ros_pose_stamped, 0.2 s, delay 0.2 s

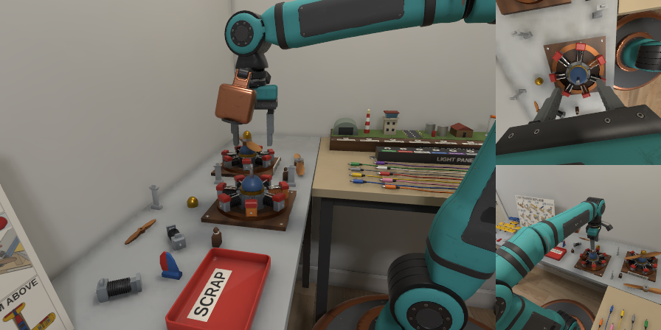R 325 287 166, 0 0 -100, -53 -85 0, 66. Camera -307 548 341, 88 -34 -32, -37 -93 -3
pose: {position: {x: 0.3253, y: 0.2868, z: 0.1663}, orientation: {x: 0.962, y: -0.274, z: 0.001, w: 0.001}}
gripper: {position: 0.0663}

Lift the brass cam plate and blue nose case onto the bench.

pose: {position: {x: 0.3185, y: 0.2951, z: 0.0967}, orientation: {x: 0.961, y: -0.275, z: -0.003, w: -0.002}}
